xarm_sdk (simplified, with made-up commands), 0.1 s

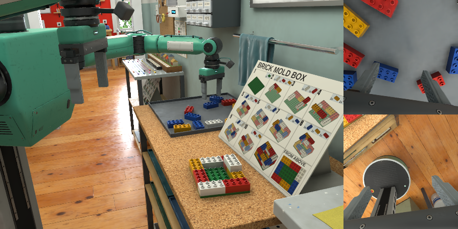R 382 -239 306, 0 0 -100, 0 -100 0, 110. L 576 510 80, -1 0 -100, -67 -74 1, 76. Base. Camera 650 -786 451, -18 92 -33, 98 18 -5
right.set_servo_cartesian([381.6, -239.4, 306.4, -180.0, 0.1, 0.0])
right.set_gripper_position(850)
left.set_servo_cartesian([576.3, 510.5, 79.6, 179.4, 0.5, -42.3])
left.set_gripper_position(590)
base.move(0.0, 0.0, 0.0)

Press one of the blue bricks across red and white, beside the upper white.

right.set_servo_cartesian([381.5, -239.3, 306.7, -180.0, 0.2, 0.0])
left.set_servo_cartesian([571.8, 542.5, 69.1, 179.5, 0.3, -48.0])
